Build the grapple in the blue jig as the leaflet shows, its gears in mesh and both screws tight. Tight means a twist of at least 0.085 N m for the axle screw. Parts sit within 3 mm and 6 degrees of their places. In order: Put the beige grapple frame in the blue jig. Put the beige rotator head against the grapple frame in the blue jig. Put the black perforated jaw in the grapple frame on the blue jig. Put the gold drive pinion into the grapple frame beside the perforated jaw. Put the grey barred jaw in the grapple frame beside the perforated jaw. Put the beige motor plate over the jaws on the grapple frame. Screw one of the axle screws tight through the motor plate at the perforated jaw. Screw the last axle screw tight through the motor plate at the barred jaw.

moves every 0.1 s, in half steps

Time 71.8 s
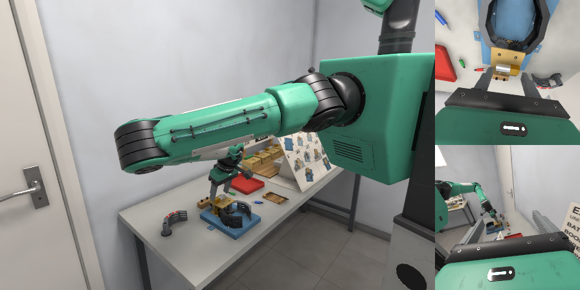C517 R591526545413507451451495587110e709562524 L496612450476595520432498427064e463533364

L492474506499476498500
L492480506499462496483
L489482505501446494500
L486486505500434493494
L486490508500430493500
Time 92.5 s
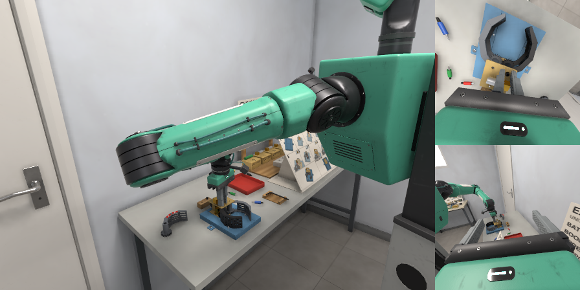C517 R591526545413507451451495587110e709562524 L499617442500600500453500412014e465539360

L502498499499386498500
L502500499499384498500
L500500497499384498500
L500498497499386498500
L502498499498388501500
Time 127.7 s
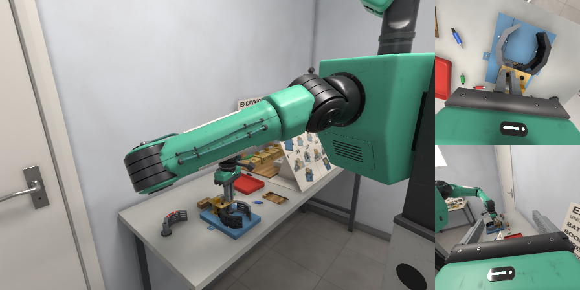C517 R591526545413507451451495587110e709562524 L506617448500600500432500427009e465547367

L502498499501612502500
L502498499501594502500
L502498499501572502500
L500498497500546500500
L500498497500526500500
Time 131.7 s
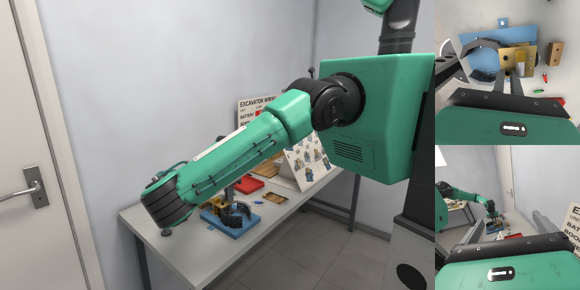C517 R591526545413507451451495587110e709562524 L506617449500600500444500583014e473564362

L500500497500428500500e509516499
L502498499500454500500
L502498499500474500486
L502498499500488500500
hold
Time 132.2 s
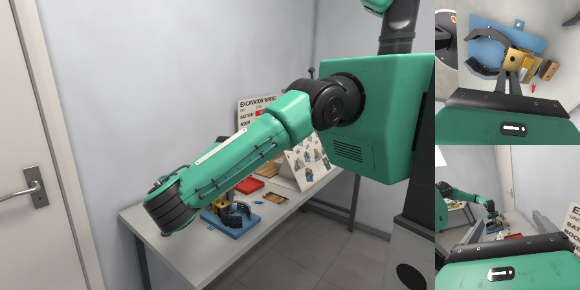C517 R591526545413507451451495587110e709562524 L506617449500600500421499562009e475566361

hold
L500498497500506500500
L500498497500526500500
L500498497500552500500
L502500499500580500500
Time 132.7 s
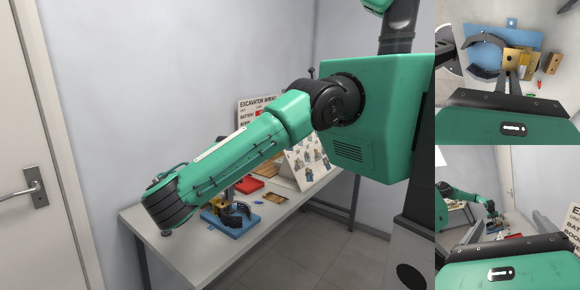C517 R591526545413507451451495587110e709562524 L506617449500600500440500580009e474564362

L502500499501602502500
L500500497501614502500
L500500497501614502500
L500500497501614502500
L500500497501614502500
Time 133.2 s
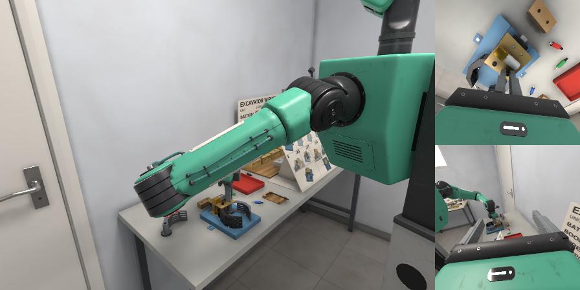C517 R591526545413507451451495587110e709562524 L506617449500600500536500593009e470558364

L500500497503616500500
L500500497503616500500
L500500497501614502500
L500500497501614502500
L500500497501614502500
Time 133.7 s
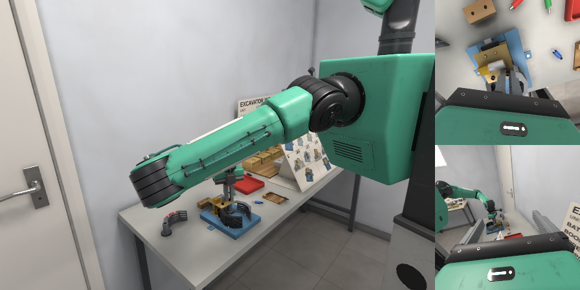C517 R591526545413507451451495587110e709562524 L506617449500600500599500516009e468553365

L500500497501614502500
L500500497501614502500
L500500497501616502500
L500500497501616502500
L500500497501616502500
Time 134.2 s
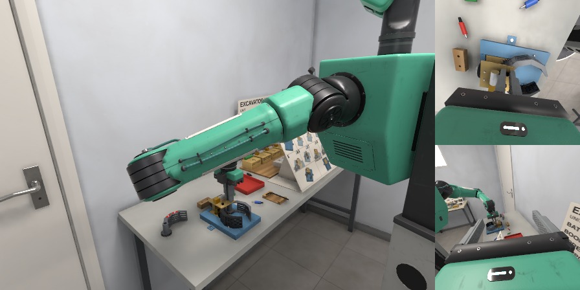C517 R591526545413507451451495587110e709562524 L506617449500600500564500423009e466550366

L500500497501614502500
L500500497501614502500
L500500497501614502500
L499500498501614502500
L499500498501614502500
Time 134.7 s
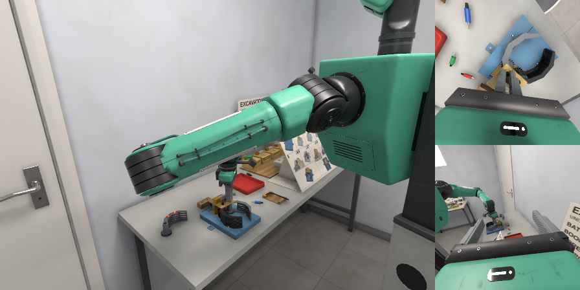C517 R591526545413507451451495587110e709562524 L506617449500600500467500406009e465548367

L499500498501614502500
L500500497501614502500
L500500497501612502500
L500500497501594502500
L500500497500572500500
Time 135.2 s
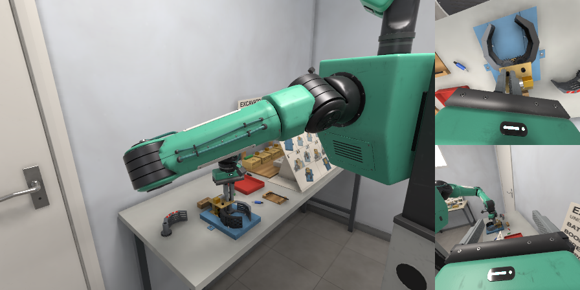C517 R591526545413507451451495587110e709562524 L506617449500600500404500471009e464545368

L500498497500546500500
L500498497500526500500
hold
hold
hold
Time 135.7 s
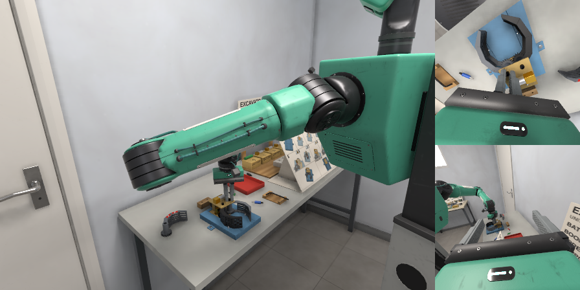C517 R591526545413507451451495587110e709562524 L506617449500600500401500488009e464545368

L500500497500500500515
L500500497500500500505
L500498500
hold
L503498500500488500500
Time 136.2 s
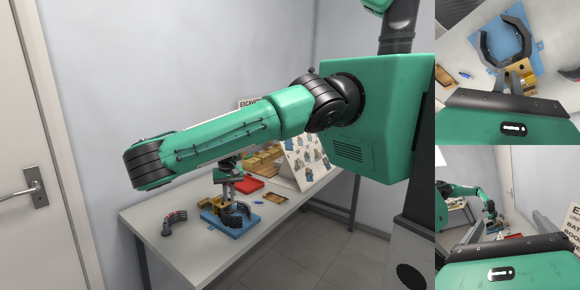C517 R591526545413507451451495587110e709562524 L506617449500600500401500487014e464545368

L502498499500466500500
L502498499498438501500
L500498497498412501500
L502500499500398500500
L502500499499394498500
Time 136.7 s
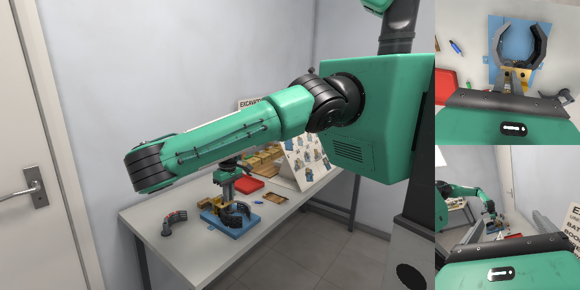C517 R591526545413507451451495587110e709562524 L506617449500600500425500434014e465546367

L502498499499394498500
L502498499499394498500
L502498499500394500500
L502500499500394500500
L502498499500394500500e502506503
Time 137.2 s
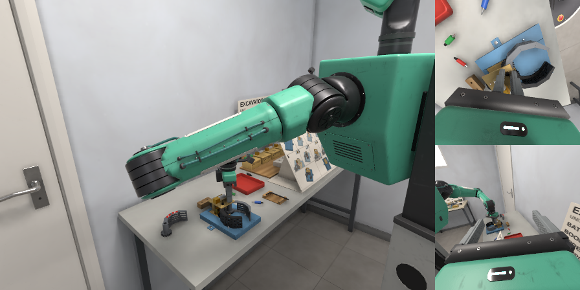C517 R591526545413507451451495587110e709562524 L506617449500600500520500402014e466549366

L500498497499392498500
L499500496497392500500
L499502496499394498500
L500498497499394498500
L500498497499392498500
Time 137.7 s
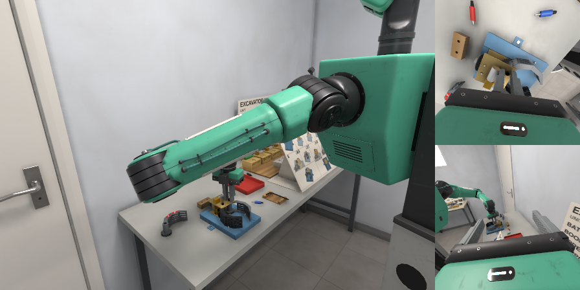C517 R591526545413507451451495587110e709562524 L506617448500600500592500462014e466551366

L502498499500394500500
L502498499498394501500
L502500499497394500500
L500500500499394498500
L502498499500394500500
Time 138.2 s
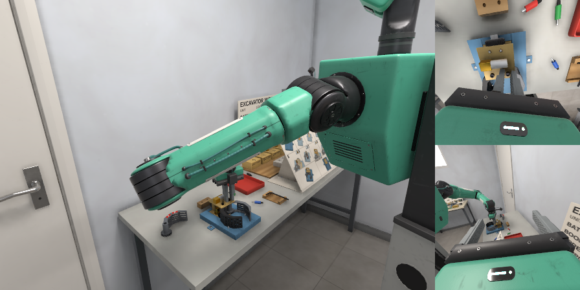C517 R591526545413507451451495587110e709562524 L506617449500600500584500554014e468554364

L502498499500394500500
L502498499499394498500
L502498499499394498500
L502498499497394500500
L500500497497392500500
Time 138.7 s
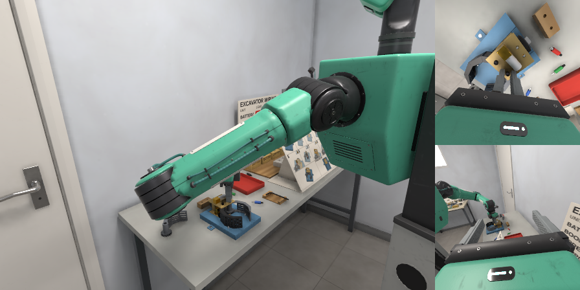C517 R591526545413507451451495587110e709562524 L506617449500600500503500600014e471559363

L502500499499392498500e510520497
L500498497500394500500
L499498498500406500500
L500498500500422500500
L502498499497446500500
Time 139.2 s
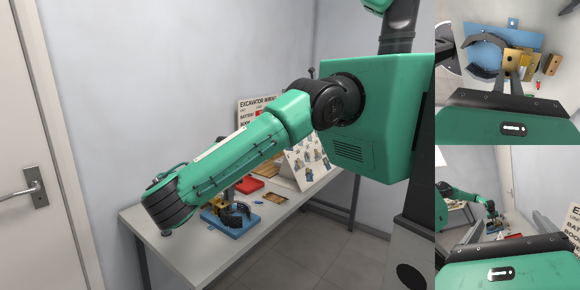C517 R591526545413507451451495587110e709562524 L506617449500600500429499570014e474564362

L502498499497468500500
L502500499500484500500
hold
hold
L500498497500500500500
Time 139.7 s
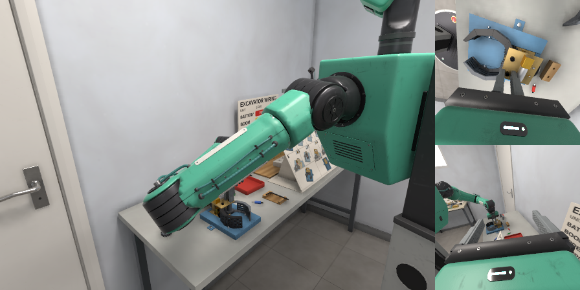C517 R591526545413507451451495587110e709562524 L506617449500600500422500562014e475566362

L500498497500500500486
hold
hold
hold
L502498499500514500500
L502498499500538500500
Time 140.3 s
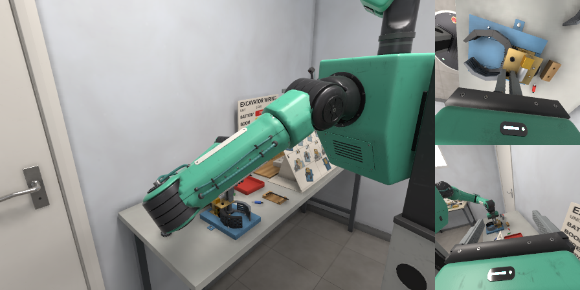C517 R591526545413507451451495587110e709562524 L506617448500600500424500565009e474566362

L502498499501566502500
L502498499501592502500
L502498499501608502500
L502498499503614500500
L502498499503614500500
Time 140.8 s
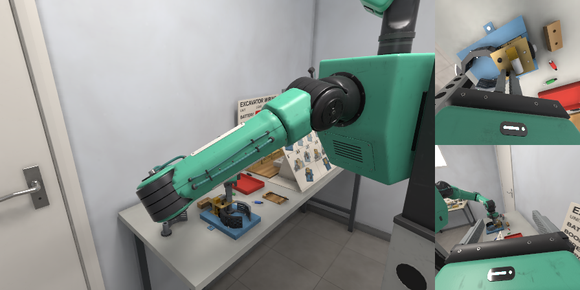C517 R591526545413507451451495587110e709562524 L506617449500600500495500600009e471560363

L500498497501614502500
L500498497501614502500
L500498497501616502500
L500498497501616502500
L500500497501614502500
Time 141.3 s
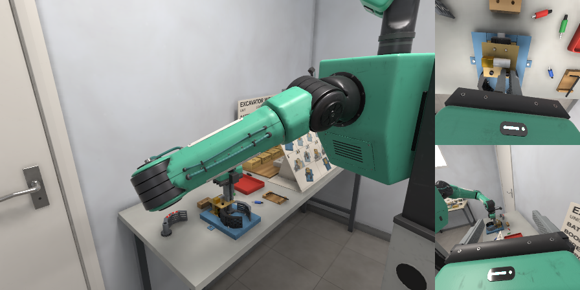C517 R591526545413507451451495587110e709562524 L506617449500600500578500563009e468555365

L500500497501614502500
L500498497501614502500
L500498497501614502500
L499498496501614502500
L499500496501616502500
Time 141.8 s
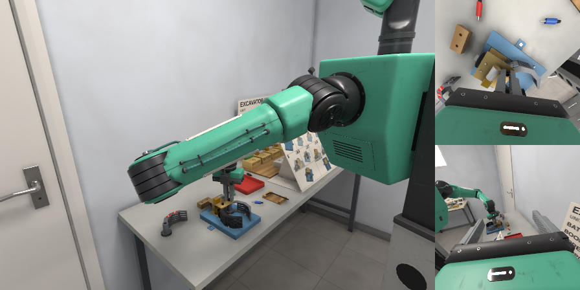C517 R591526545413507451451495587110e709562524 L506617449500600500590500455009e467551366

L500500497501614502500
L500500497501614502500
L500500497501614502500
L499500496501616502500
L499500498501614502500
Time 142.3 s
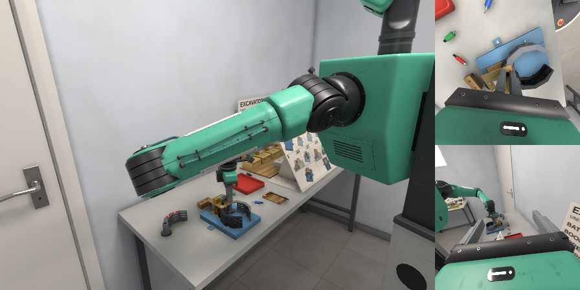C517 R591526545413507451451495587110e709562524 L506617449500600500517500401009e465548367

L499500498501612502500
L499500498501612502500
L499498498501614502500
L499498498501614502500
L500498497501604502500
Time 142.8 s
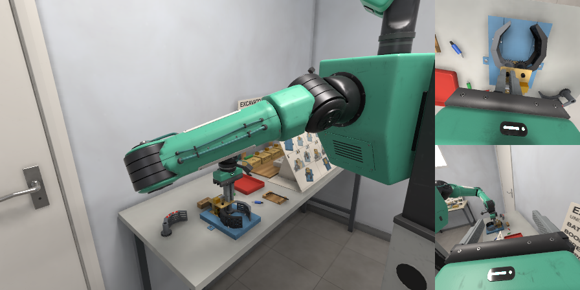C517 R591526545413507451451495587110e709562524 L506617449500600500425500434009e464546368

L500498497501584502500
L500498497501560502500
L502498499501536502500
L500498500500518500500
hold
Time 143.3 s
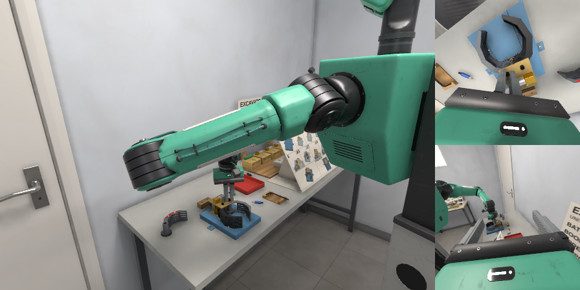C517 R591526545413507451451495587110e709562524 L506617449500600500401500488009e464545368

hold
hold
L500500497501500502515
L500500497501500502505
L502498499500500500500
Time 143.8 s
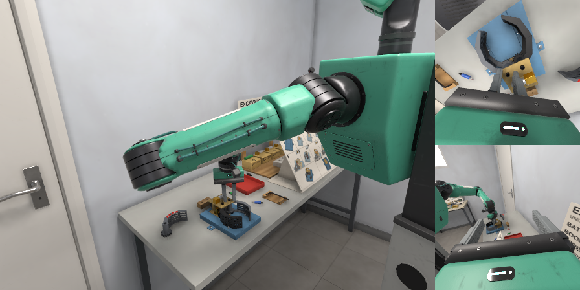C517 R591526545413507451451495587110e709562524 L506617448499600500401499488015e464545368

hold
L502498499500486500500
L500498497500462500500
L502498499500434500500
L502498499499408498500
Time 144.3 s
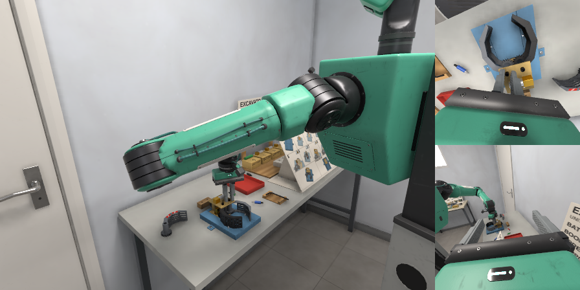C517 R591526545413507451451495587110e709562524 L506617449500600500405500470014e464546368

L503500498499392498500
L500500497499384498500
L502498499500384500500
L502498499500384500500
L502500499499386498500
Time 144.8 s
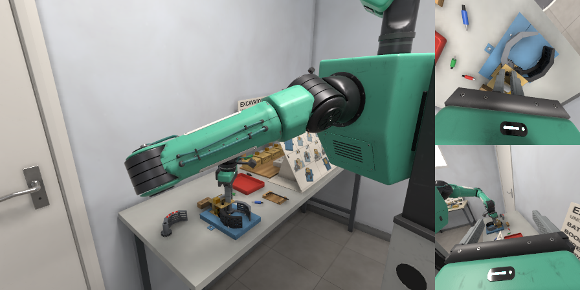C517 R591526545413507451451495587110e709562524 L506617449499600500481500402014e465548367

L502498499499384498500e501506502
L502498499499384498500
L502498499499386498500
L500500497499386498500
L500498497498386501500
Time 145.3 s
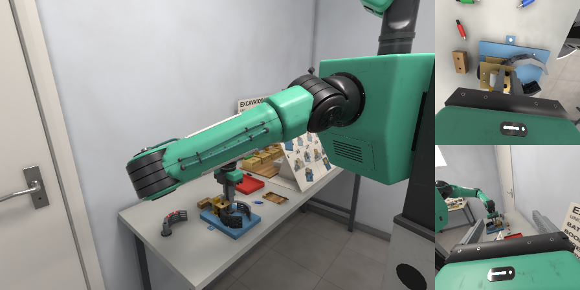C517 R591526545413507451451495587110e709562524 L506617449500600500575500434014e466550366

L500498497498384501500
L502498499499384498500
L502500499499386498500
L502500499499386498500
L502498499500386500500
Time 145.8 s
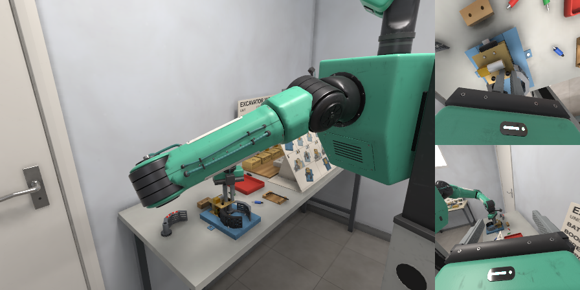C517 R591526545413507451451495587110e709562524 L506617449500600500595500531014e468554365

L502498499500384500500
L502498499497386500500
L500498500497386500500
L500498500499384498500
L500498497500386500500
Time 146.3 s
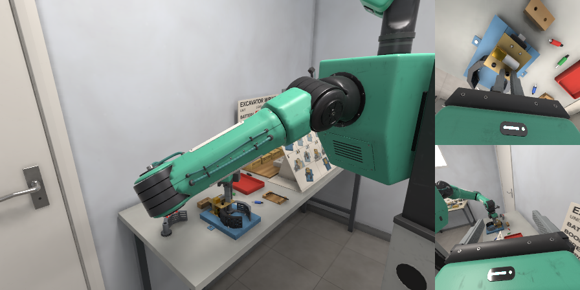C517 R591526545413507451451495587110e709562524 L506617449500600500521500598014e470559363

L502500496499386498500e510520497
L502500499499386498500
L500498500497396500500
L500498500498416501500
L502498499500442500500
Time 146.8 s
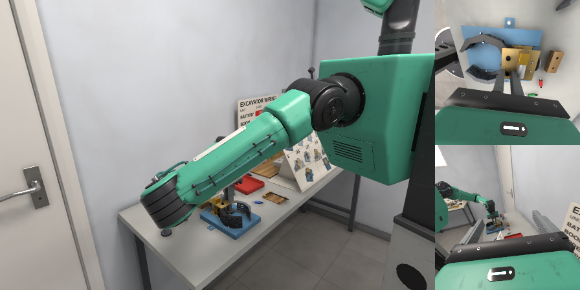C517 R591526545413507451451495587110e709562524 L506617449500600500433500575014e473564362

L500498497500464500500
L502498499500482500500
hold
hold
L500498497500500500486
